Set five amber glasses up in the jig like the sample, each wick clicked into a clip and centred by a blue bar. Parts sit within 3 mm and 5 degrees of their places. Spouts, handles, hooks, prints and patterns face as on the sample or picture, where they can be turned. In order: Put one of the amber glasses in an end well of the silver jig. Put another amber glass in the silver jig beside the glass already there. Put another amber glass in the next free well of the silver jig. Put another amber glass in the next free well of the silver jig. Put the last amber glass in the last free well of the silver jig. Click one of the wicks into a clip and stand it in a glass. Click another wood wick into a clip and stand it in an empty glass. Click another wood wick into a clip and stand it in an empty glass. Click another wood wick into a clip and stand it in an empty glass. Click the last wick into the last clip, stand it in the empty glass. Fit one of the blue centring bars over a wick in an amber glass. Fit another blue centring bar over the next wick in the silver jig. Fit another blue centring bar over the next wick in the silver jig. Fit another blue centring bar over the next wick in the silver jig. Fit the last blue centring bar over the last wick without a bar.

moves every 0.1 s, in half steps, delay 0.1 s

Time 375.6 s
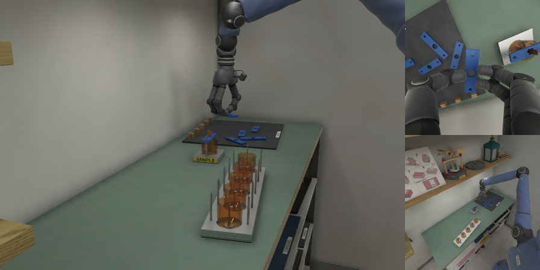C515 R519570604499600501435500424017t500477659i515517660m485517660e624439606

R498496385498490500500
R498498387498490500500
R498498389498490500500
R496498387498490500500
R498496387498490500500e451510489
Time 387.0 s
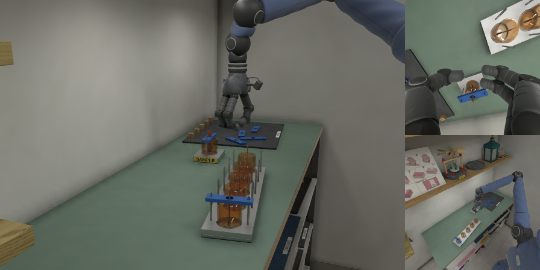C515 R526571559500600499436500423031t500472659i515526660m485526660e617453613

R515494606502512502500e549472497
R513496608502512502500e544488505
R515498606502514500500e536494504
R515500606500514500500e528496503
R513504604500514500500e522502504
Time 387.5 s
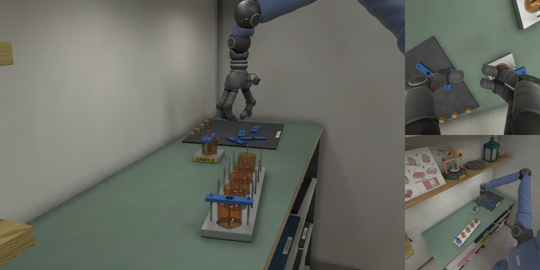C515 R530571588500600500427500431031t500472659i515526660m485526660e631444611

R514514598502514500500
R511538582502514500500
R508554559502514500500
R504560535502512500500
R503552512502510500500
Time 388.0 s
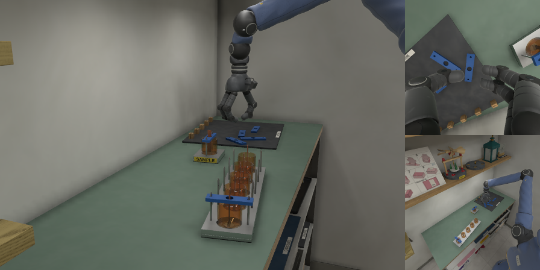C515 R532579612500600499419500442031t500472659i515526660m485526660e634447614

R502534502
R502518498502502502500
hold
R502500498
hold
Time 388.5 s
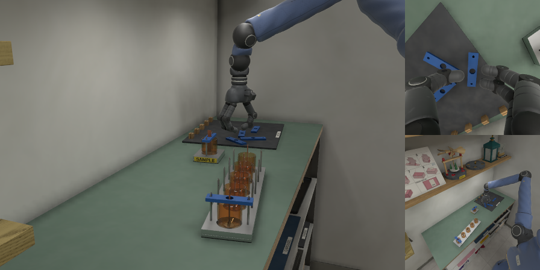C515 R533588614500600500416500445031t500472659i515526660m485526660e633451616

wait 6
R500496498
hold
hold
hold
hold
hold
R502506498
R502514498
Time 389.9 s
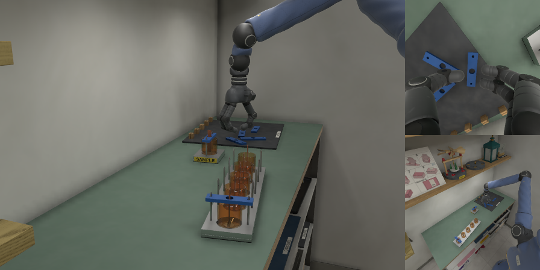C515 R532588614500600500416500445031t500472659i515526660m485526660e633451616

R500524496500502500500
R500528496
R500528498
R502524500
R502518498
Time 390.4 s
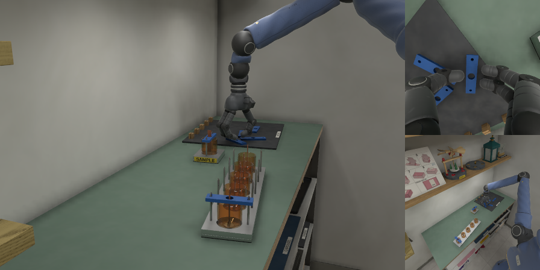C515 R532596614500600500416500446031t500472659i515526660m485526660e630455617

R502510498
R502504498
hold
hold
Rt500504500i500496500m500496500
Rt500508500i500492500m500492500
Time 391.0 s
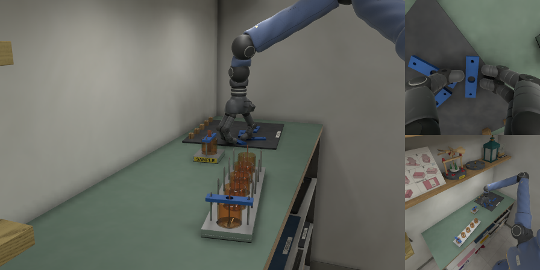C515 R532598614500600500416500446031t500472659i515526660m485526660e629456618

Rt500502499i500498499m500498499
Rt500501500i500497500m500497500
Rt500502500i500495500m500495500
Ri500495500m500495500
Rt500504500i500495500m500495500
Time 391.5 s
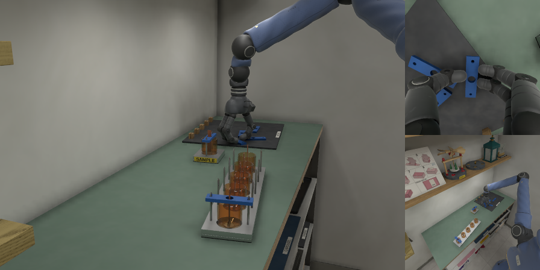C515 R532598614500600500416500446020t500477659i515520660m485520660e629456618

Rt500500499i500500499m500499499
Rt500502498i500498499m500498499
Rt500504497i500497498m500497498
hold
Rt500506497i500496498m500496498
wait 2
R500490498
R502482498
R502468498
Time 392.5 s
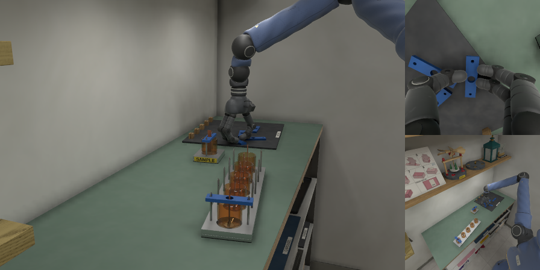C515 R532598614500600500416500446017t500478659i515518660m485518660e630456618

R501456494
R500438480500496500500
R500426460500492500500
R499424436500490498500
R497430417500486498500
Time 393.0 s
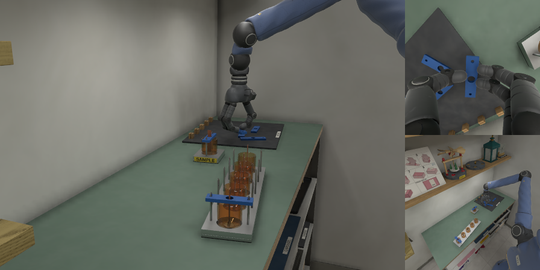C515 R532585610499600500417499444017t500478659i515518660m485518660e633450615

R494442403500484500500
R493454399500484500500
R493468393500482500500
R494482389498482500500
R494490387498484498500
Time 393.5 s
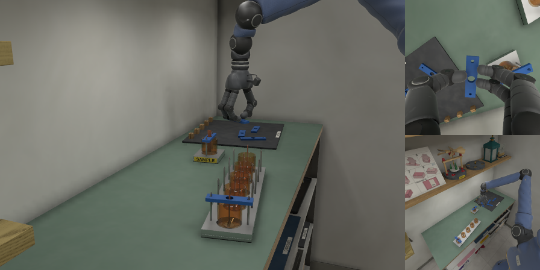C515 R530571585499600501426500433017t500478659i515518660m485518660e630445612

R492494388498484500500
R492498388498484500500
R494498389498484500500
R494498387498484500500e431520489
R496498391498484500500e428516480
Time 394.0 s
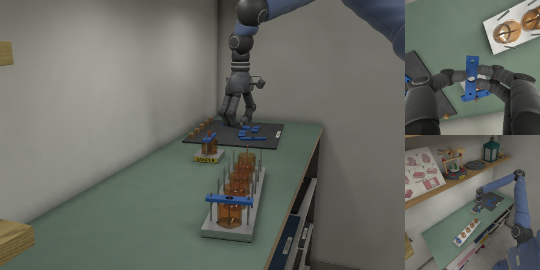C515 R528570554500600501437500422017t500478659i515518660m485518660e616449610

R496498391498484500500
R495498397498486500500e426532482
R494496405498486500500e427532482
R495498413498488500500
R495496417498488502500
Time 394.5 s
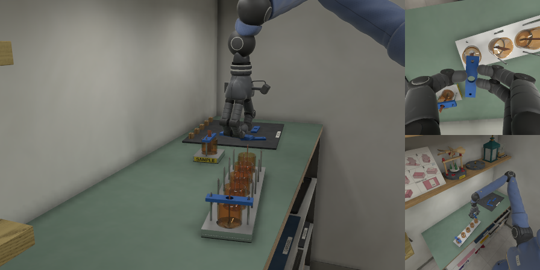C515 R526570526500600501449501414017t500478659i515518660m485518660e595453604

R497496417500488502500e444500462
R497496417500488500500
R495498413498488500500
R494496407498488500500
R495496401498486500500
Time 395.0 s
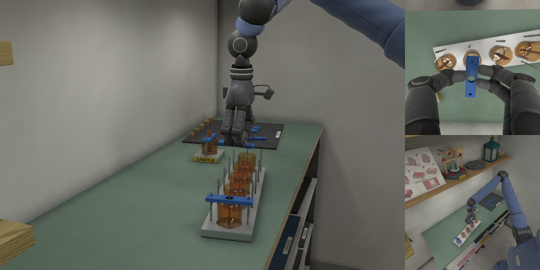C515 R524571503500600501459501409017t500478659i515518660m485518660e579447589

R493496393498484502500
R493496393496484502500
R493496395496484500500
R494496405498486500500
R496502423498490502500
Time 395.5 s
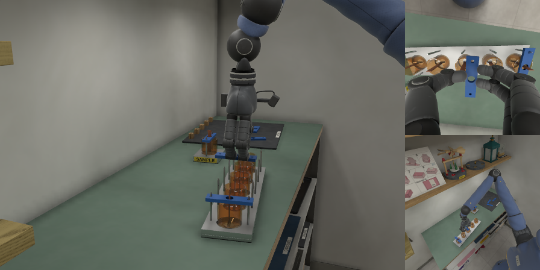C515 R522571475500600501472501404017t500478659i515518660m485518660e565436563

R498508445498492502500
R499512474
R501512492
hold
R502498500498500500500
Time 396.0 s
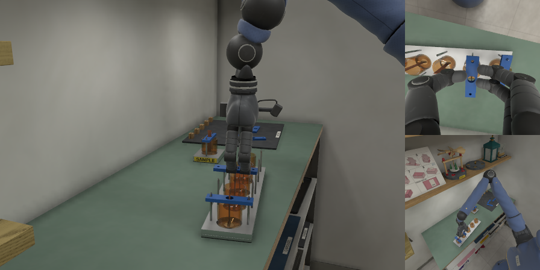C515 R521573463500600501478501403017t500478659i515518660m485518660e559434551

hold
hold
R502498498
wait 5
R502496500
hold
hold
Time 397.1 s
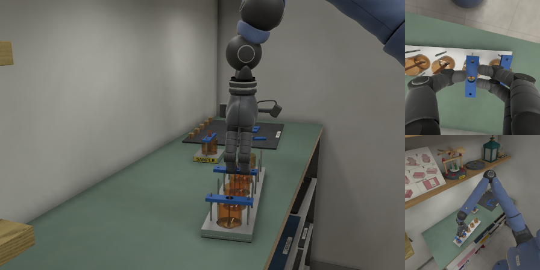C515 R521574463500600500478500403017t500478659i515518660m485518660e559434552

hold
R502504498
R502510500500498500500
R502512500
R502508500
R502504500
